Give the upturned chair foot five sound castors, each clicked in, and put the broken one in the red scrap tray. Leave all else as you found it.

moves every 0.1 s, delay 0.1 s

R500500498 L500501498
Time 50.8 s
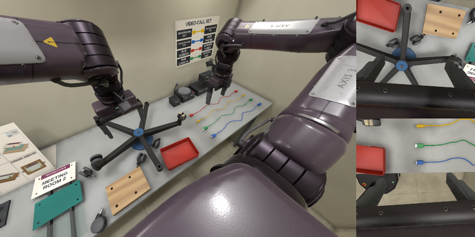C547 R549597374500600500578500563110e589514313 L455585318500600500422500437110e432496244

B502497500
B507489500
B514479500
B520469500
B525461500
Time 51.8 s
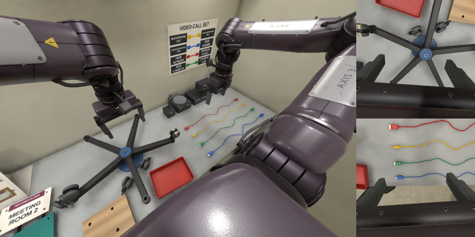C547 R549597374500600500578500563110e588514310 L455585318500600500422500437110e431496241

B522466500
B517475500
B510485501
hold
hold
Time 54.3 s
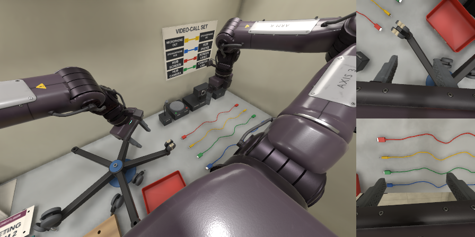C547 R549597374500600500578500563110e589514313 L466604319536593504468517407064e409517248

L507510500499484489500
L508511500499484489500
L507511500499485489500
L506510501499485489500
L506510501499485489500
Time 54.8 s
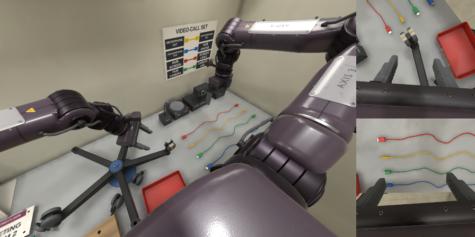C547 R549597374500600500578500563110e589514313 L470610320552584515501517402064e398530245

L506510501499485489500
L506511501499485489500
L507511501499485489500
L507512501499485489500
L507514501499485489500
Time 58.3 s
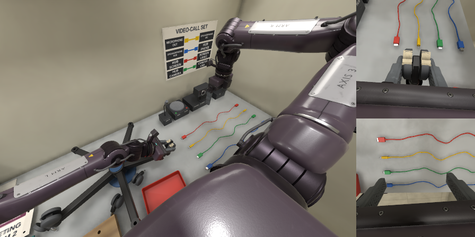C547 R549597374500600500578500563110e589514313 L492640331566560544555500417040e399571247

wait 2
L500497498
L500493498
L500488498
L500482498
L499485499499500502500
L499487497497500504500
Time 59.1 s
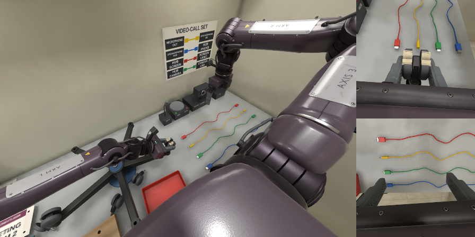C547 R549597374500600500578500563110e589514313 L492635330566561544555500417040e398569247

L498488492494499507500
L496492484492499510500
L494502473491499513500
L493513465490499514500
L492517463490498514500e505484507
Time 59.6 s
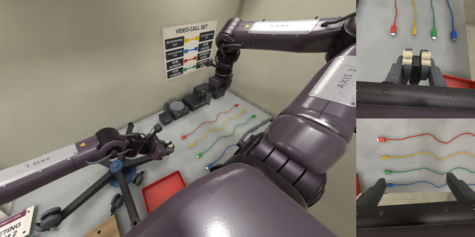C547 R549597374500600500578500563110e589514313 L490632322553577536557499418040e398559250

L492517464489498514500e510484511
L492516464489499515500
L492515465490499515500
L492515465489498514500
L492515465489498514500
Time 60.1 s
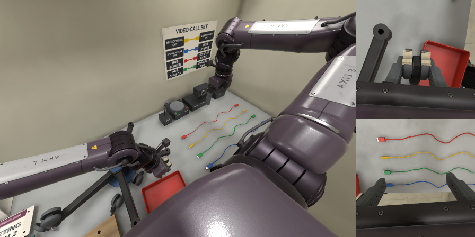C547 R549597374500600500578500563110e589514313 L485641302528594520559499420040e403552255

L492516463490499514500
L492518461490499514500
L492521461490499513500
L493523464492499511500
L496519476495499507500
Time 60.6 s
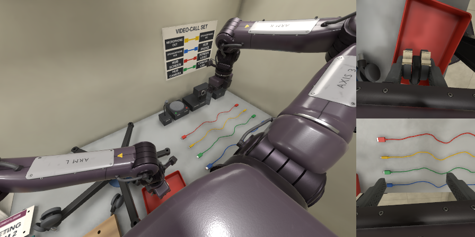C547 R549597374500600500578500563110e589514313 L481651282502600501562500421040e414552263

L498512489497500504500
L499506496498500502500
hold
hold
L500513500
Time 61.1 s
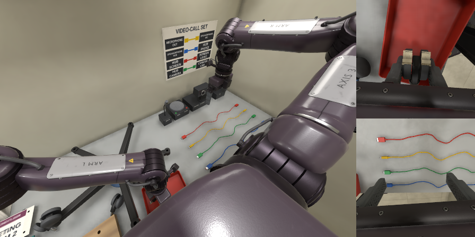C547 R549597374500600500578500563110e589514313 L480655278497600497562500422040e418555265

L500526500
L501527499
L501521499501500499500
L500514499
L499507499501500500524
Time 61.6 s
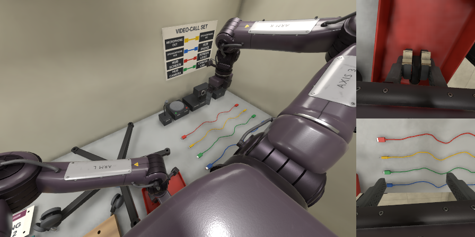C547 R549597374500600500578500563110e589514313 L480666278497600497562499422040e420561266

L500503499
hold
hold
hold
hold
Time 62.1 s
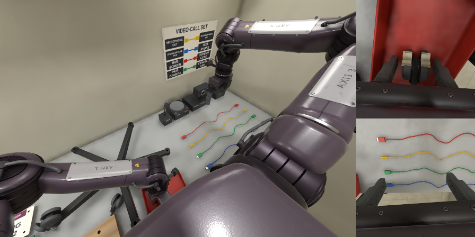C547 R549597374500600500578500563110e589514313 L480668278497600498562500422064e420562266

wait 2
L500495499500498500500
L500488499501496499500
L500478499502495499500
L498470499502493499500
L492466499502491499500
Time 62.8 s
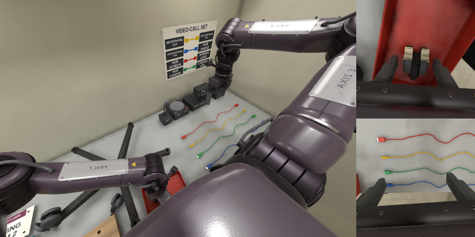C547 R549597374500600500578500563110e589514313 L480662278498600499566500425064e418559265

L484464497502491499500
L475462495502491498500e473467480
L469463494502490498500e471460474
L464473492502489498500e467471467
L458485491502488498500
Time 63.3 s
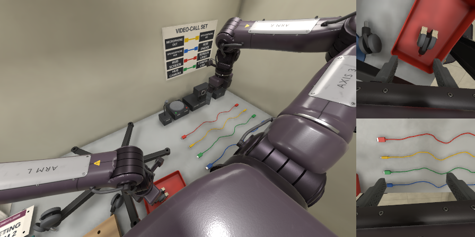C547 R549596374500600500578500563110e589514313 L470641277501600503579501438064e405543256

L453495491502488498500
L451501491503489498500
L451508490503489499500
L454513490502490499500e476512451
L460520492501492499500
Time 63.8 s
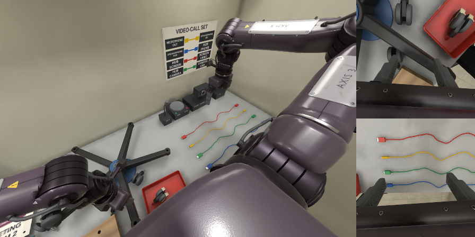C547 R549597374500600500578500563110e589515313 L445638273504600509590501457064e386541230

L467525494501493499500
L481521497501495500500
L492514499501497500500
L498507499
hold
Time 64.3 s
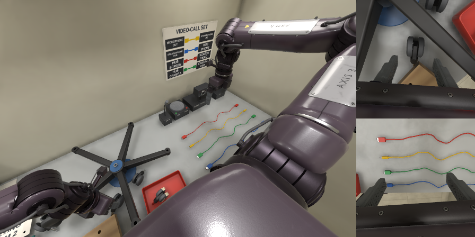C547 R549597374500600500578500563110e589515313 L430648271504599511594499467064e380548216

L501501499
hold
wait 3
L501501500
hold
hold
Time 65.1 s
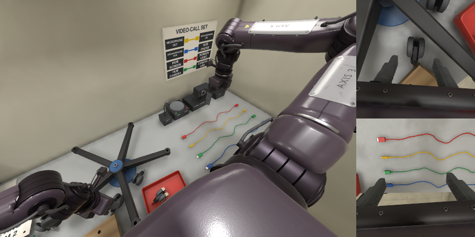C547 R549597374500600500578500563110e589515313 L430649271504599511595500468064e380548216

hold
L500514500501501500500
L500528502
L501533503
L501532503
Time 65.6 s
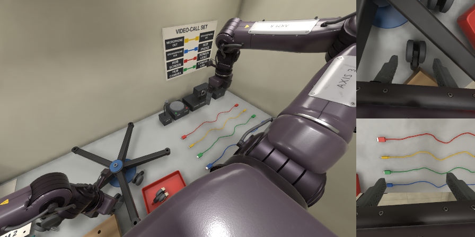C547 R549597374500600500578500563110e589515313 L430657272504599511594500467064e380552218

L501526502
L501518501501500501460
L501510500501500501460
L500505499500500500460
hold
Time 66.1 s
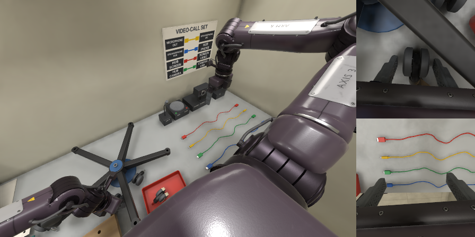C547 R549597374500600500578500563110e589514313 L431667273504599512594501467064e382559222

L500501499
L500501499500500500460
L500501499500500500490
L500501499500500500490
L500501499500500500490
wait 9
L500496499502500500500
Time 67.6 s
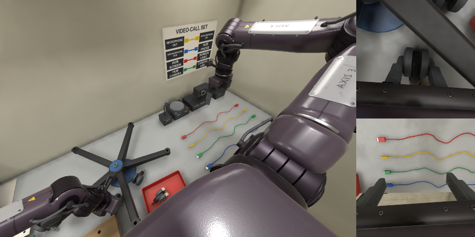C547 R549597374500600500578500563110e589515313 L431667273504599512594500467040e382559222

L500488500503499500500e497492493
L500477501505498500500e494485488
L500468502507497499500e494482481
L500460504508496499500
L500455507508496499500
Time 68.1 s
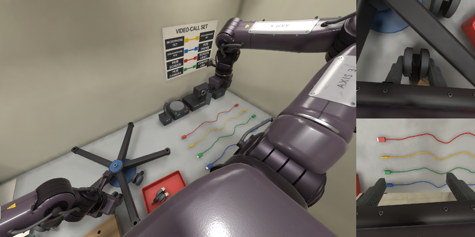C547 R549596374500600500578500563110e589514313 L431657274504598519595502470040e380553216

L499457512508496499500
L499464520509495499500
L498477534510495499500
L497488545510495499500e503497518
L497494551510495499500
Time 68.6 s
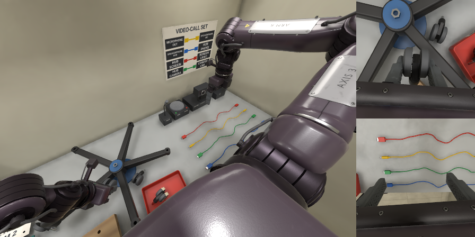C547 R549596374500600500578500563110e589514313 L430636285504593536598504479040e379546210

L497495552511495499500
L497496551512495499500
L496495551512495499500
L496495551511495499500
L496495552511495500500e509507525
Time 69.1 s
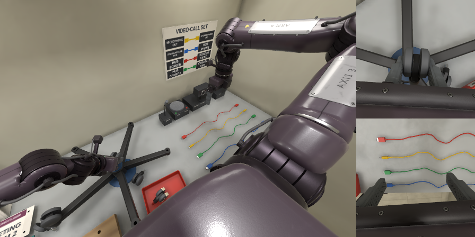C547 R549597374500600500578500563110e589514313 L428634314501584554599505489040e382549222

L497496552511495500500e511507526
L497495552512494499500e511509525
L496495551512494499500
L495495551511495499500
L496494551511495499500
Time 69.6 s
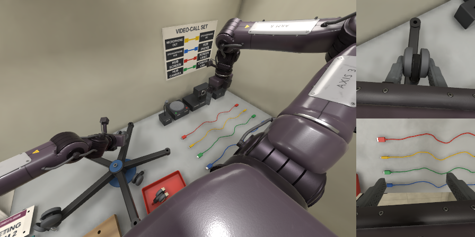C547 R549597374500600500578500563110e589514313 L427631343496571570600505501040e388554236

L496494550511495499500
L496495550511495499500
L496496548511495500500
L497500538510496500500
L498505525508497500500
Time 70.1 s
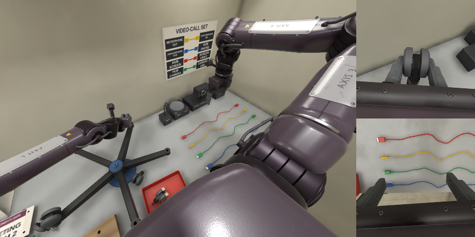C547 R549597374500600500578500563110e589514312 L425628372490557582599502511040e399561251

L498508512505498500500
L499509503503499500500
L499506499
L500502498
hold
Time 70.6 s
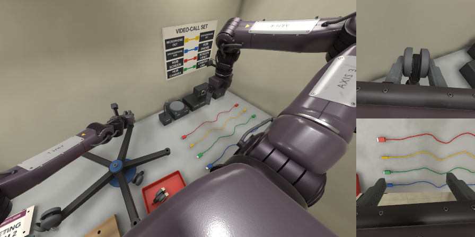C547 R549597374500600500578500563110e589514312 L424631380488550586599500514040e405566254

hold
L500501499
L499504499
L499506499
L499506499
L500505499
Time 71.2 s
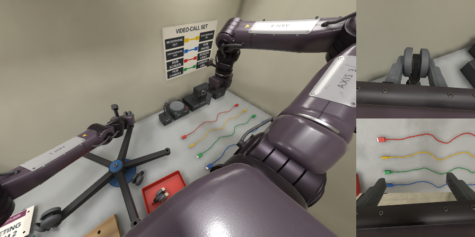C547 R549597374500600500578500563110e589514312 L424632380487550586599500514040e405567255

L500506498
L500506498
L500506498
L500506499
L500505499
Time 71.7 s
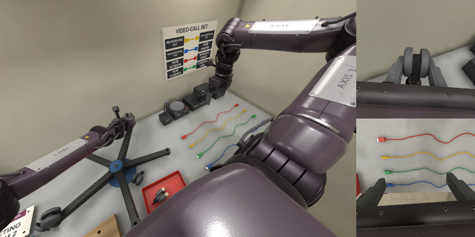C547 R549597374500600500578500563110e589514312 L424636380487550586599500514040e406569255

L500505499
L500505498
L500506498
L500506499
L500507498
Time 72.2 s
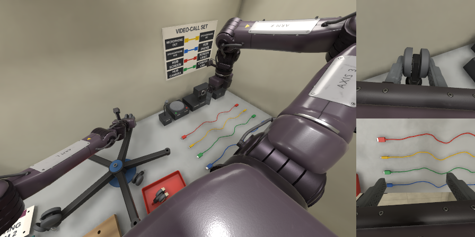C547 R549597374500600500578500563110e589514313 L424638380488549586599500514040e407570255

L500510499
L500512499
L500514499
L499501500
L500502499
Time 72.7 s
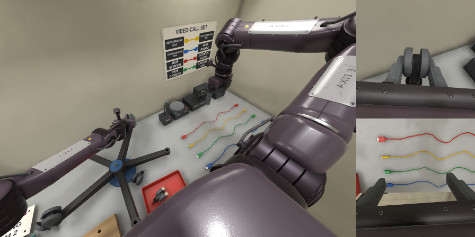C547 R549597375500600500578500563110e588514314 L423638381487549586599500514040e407571256

hold
hold
hold
hold
L500500499500500500500
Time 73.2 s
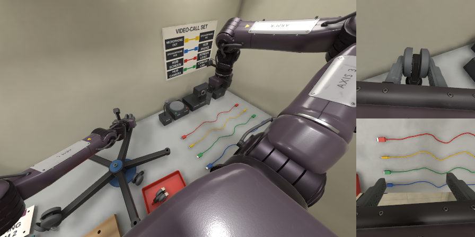C547 R549596374500600500578500563110e589514313 L424638380487549586599500514040e407571255

hold
hold
hold
L500501499500500500525
hold
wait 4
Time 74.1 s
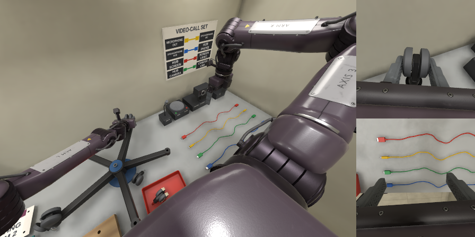C547 R549597374500600500578500563110e589514313 L424638380488549586599500514051e407571255

hold
L500498495499499499500
L501496489497497498500
L501492480496495497500
L501489472495494496488
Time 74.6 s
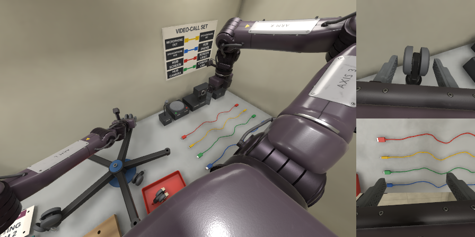C547 R549597374500600500578500563110e589514312 L424638378487551585599499516065e406570254

L495491464493493494500
L487496458492491493500
L479502454491490493500
L475506452490490493500
L473507450490489492500
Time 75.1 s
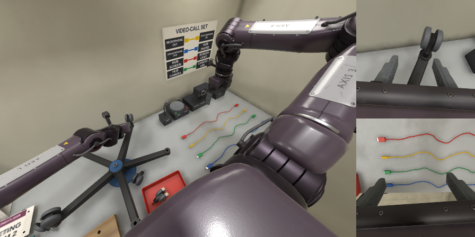C547 R549597374500600500578500563110e589514313 L419634358481564575594491532055e394567243

L473507449490489492500
L473507449490489492500e484495471
L473508450490489492500
L473508450490490493500
L473508449490490493500
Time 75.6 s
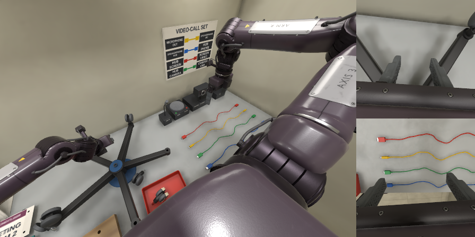C547 R549597374500600500578500563110e589514313 L406637334478577559585486550053e384566226

L473507448490489492500
L474507448490489492500
L474508448490489492500
L475507449490489492500
L474507449490489492500
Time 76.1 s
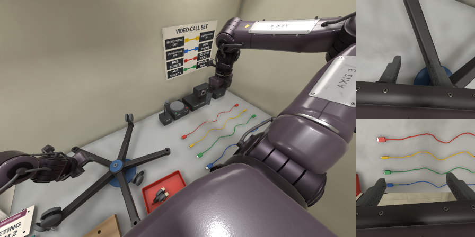C547 R549596374500600500578500563110e589514313 L390641304480590538570486570053e379564208

L475507449490490492500e498492473
L475506449490490492500e499491474
L475506450490489492500
L475506450490489492500
L476506450490490493500
